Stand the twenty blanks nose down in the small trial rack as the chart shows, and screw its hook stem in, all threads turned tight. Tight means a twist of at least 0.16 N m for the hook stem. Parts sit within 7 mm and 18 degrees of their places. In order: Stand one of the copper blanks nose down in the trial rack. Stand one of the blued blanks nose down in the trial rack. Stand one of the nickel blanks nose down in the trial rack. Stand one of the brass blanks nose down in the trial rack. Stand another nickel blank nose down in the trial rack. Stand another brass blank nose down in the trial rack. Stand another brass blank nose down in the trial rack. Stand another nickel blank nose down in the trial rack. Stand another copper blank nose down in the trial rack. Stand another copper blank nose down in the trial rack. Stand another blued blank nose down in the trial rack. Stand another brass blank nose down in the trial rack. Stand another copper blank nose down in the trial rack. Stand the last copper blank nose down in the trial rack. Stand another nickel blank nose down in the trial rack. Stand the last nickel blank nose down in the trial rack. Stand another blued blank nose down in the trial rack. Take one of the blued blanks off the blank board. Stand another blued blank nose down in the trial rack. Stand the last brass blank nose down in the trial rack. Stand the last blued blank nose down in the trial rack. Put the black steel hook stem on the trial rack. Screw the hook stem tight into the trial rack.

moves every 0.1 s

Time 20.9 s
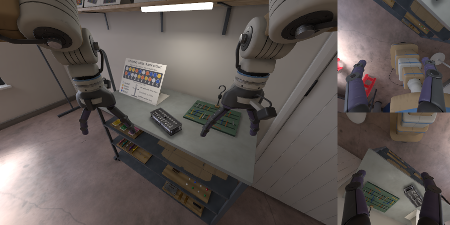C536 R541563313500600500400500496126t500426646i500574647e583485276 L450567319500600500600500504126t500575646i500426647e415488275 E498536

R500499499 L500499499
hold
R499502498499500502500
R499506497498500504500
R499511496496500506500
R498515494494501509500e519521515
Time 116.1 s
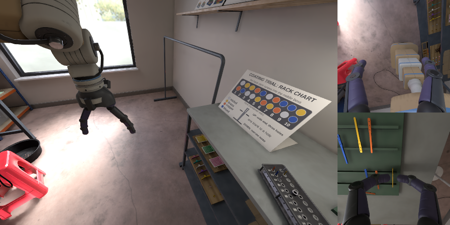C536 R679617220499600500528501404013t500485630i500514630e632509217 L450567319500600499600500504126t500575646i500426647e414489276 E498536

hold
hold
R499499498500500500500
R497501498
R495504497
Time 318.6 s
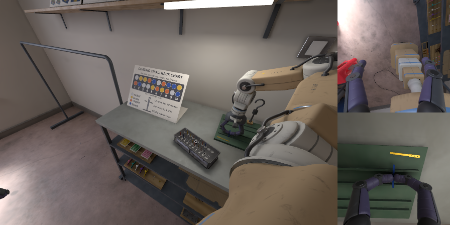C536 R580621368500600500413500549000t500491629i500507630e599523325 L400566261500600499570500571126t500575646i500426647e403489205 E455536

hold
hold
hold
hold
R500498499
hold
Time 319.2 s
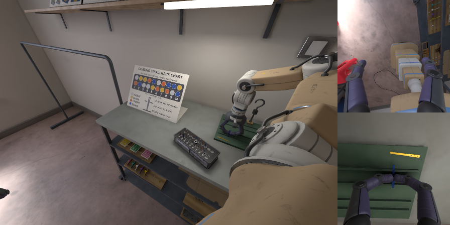C536 R580621368500600500413500549000t500491629i500507630e599523325 L400566261500600499570500571126t500575646i500426647e403489205 E455536

hold
Rt500503498i500494496
Rt500501500i500498499
Rt500499500i500501500
Rt500497500i500503500
Rt500494500i500506500
Ri500507500
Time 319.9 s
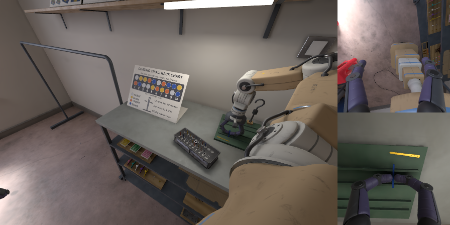C536 R580621368500600500413500549005t500488630i500510630e599523325 L400566261500600499570500571126t500575646i500426647e403489205 E455536

hold
hold
hold
R500495499
R500491499501498500500
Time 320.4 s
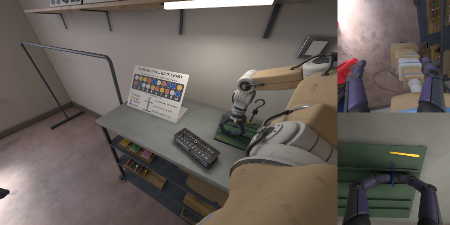C536 R580620369500600500413500549013t500485630i500515630e599523325 L400566261500600499570500571126t500575646i500426647e403489205 E455536

R500489499501490500500
R500488499500479500500
R501491499500464500500
R502494500500452500500
R502496501500445500500
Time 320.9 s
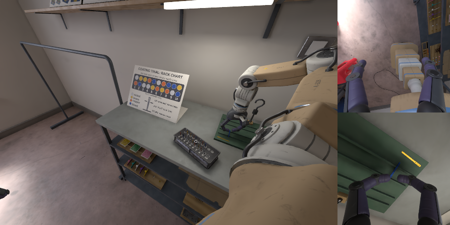C536 R580617369500600500400500492013t500485630i500515630e598519324 L400566261500600499570500571126t500575646i500426647e403489205 E455536

R502497502500443500500
R502497502500442499500
R502497503501442499500
R503496503501443500500
R503496503500442500500
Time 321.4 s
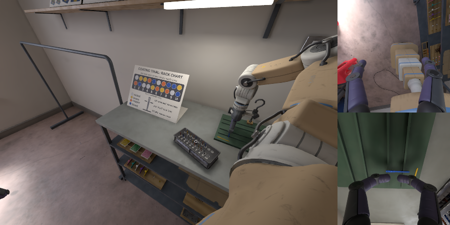C536 R581616371500600500459500409013t500485630i500515630e595515326 L400566261500600499570500571126t500575646i500426647e403489205 E455536

R503496503500442500500
R503496503501442500500
R503496503501442500500
R503496503501443500500
R503498503500448500500
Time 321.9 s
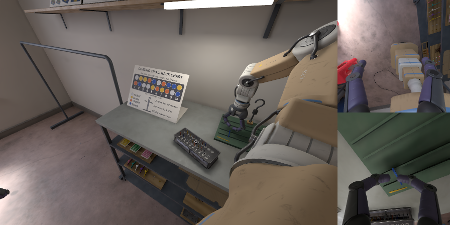C536 R583615374500600500560500420013t500485630i500515630e589510328 L400566261500600499570500571126t500575646i500426647e403489205 E455536

R503500503500455500500
R502501502501470500500
R501501500501483500500
hold
R500499499500498500500
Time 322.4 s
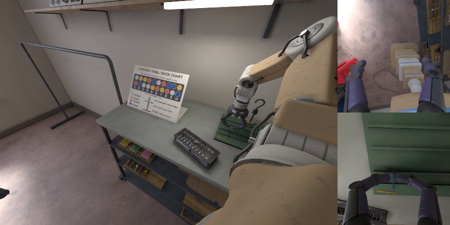C536 R583616375500600500587500450013t500485630i500515630e586509330 L400566261500600499570500571126t500575646i500426647e404489205 E455536

hold
hold
hold
R500502497501499500500
R500505495
R499508495
